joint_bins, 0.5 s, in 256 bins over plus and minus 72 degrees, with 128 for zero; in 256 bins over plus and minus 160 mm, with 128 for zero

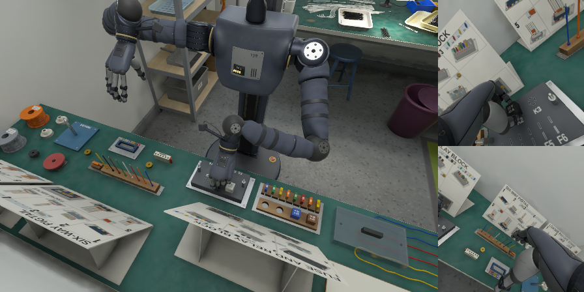R joints 112 72 -74 124 -93 94 -129, 440 -289 325, 0 0 -100, 100 0 0, 96, tips 15 -12 123, 21 106 124, 4 106 125, -13 107 122, -28 104 102. L joints 52 21 -61 110 24 -98 63, 528 38 61, 1 0 -100, -100 1 -1, 11, tips 15 -29 124, 15 -65 125, 7 -45 63, -10 -43 56, -22 -41 51. Torso joints 631. Base. Camera 905 204 796, -57 -24 -79, -37 93 -2

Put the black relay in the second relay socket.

128 128 128 128 128 128 128 255 128 128 128 128 128 128 128 128 128 128 128 128 128 128 128 128 128 128 128 128 128 128 49 124 156 138 124 101 138 128 128 128 128 128 128 128 128 128 128 128 128 128
